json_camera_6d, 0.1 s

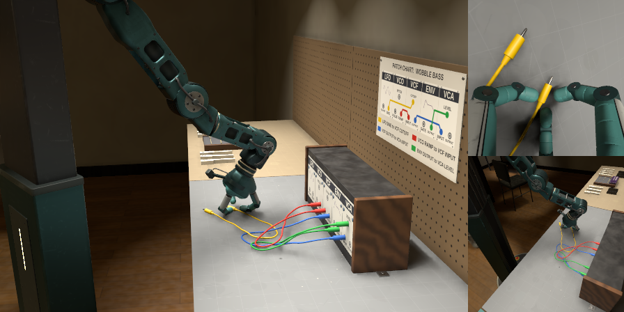R 2 161 1545, -13 72 68, 68 -43 59, 26, tips 0 -21 136, 18 11 136, -19 11 136. Base. Camera 576, -2 -96 -27
{"arm": {"position": [0.002, 0.161, 1.545], "rotation": [-0.721, -0.540, 0.434, 0.680, -0.434, 0.591], "gripper": 0.026, "thumb": [0.000, -0.021, 0.136], "index": [0.018, 0.011, 0.136], "middle": [-0.019, 0.011, 0.136]}, "base": [0.000, 0.000, 0.000]}

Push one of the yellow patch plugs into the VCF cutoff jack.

{"arm": {"position": [0.002, 0.165, 1.544], "rotation": [-0.721, -0.540, 0.434, 0.681, -0.433, 0.591], "gripper": 0.019, "thumb": [0.000, -0.018, 0.136], "index": [0.015, 0.009, 0.136], "middle": [-0.016, 0.009, 0.136]}, "base": [0.000, 0.000, 0.000]}
